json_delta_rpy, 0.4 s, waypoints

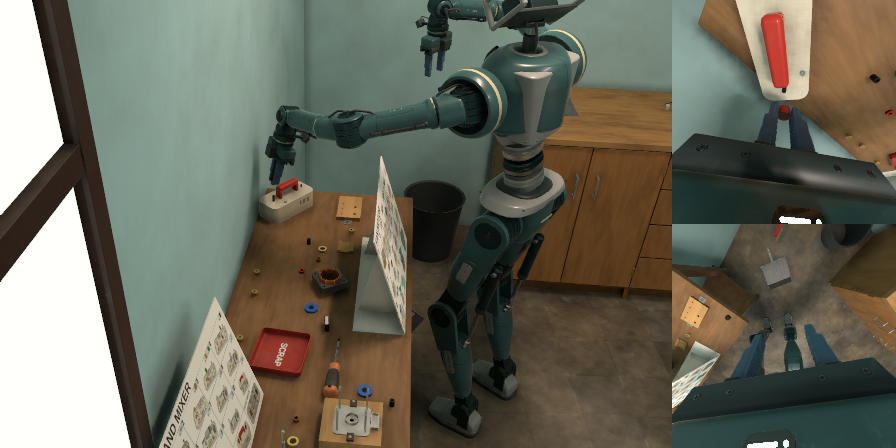R 431 -141 371, 0 -1 -100, 4 -100 1, 56. L 567 449 140, 8 24 -97, -95 32 0, 17. Base. Camera -878 1694 1275, 57 -60 -56, -72 -70 2

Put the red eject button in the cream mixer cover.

{"right": {"position": {"x": -0.1, "y": -0.2, "z": -0.1}}, "left": {"position": {"x": 0.5, "y": 0.5, "z": -20.0}, "rotation": {"roll": 0.7, "pitch": -0.6, "yaw": -0.6}, "grip": 0.07}}
